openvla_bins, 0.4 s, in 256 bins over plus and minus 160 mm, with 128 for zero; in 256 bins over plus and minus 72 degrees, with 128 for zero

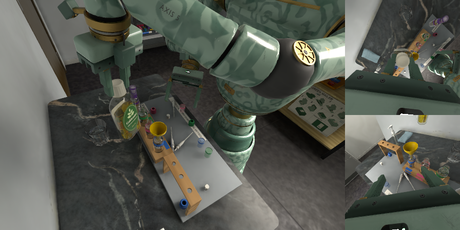R 31 -50 623, -26 95 -17, -96 -24 14, 96. L -124 -65 383, -15 63 77, 62 -54 57, 33. Base. Camera 607, 6 -67 -74

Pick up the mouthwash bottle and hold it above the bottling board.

128 129 128 128 128 128 223 168 110 147 128 149 149 57 128 128 128
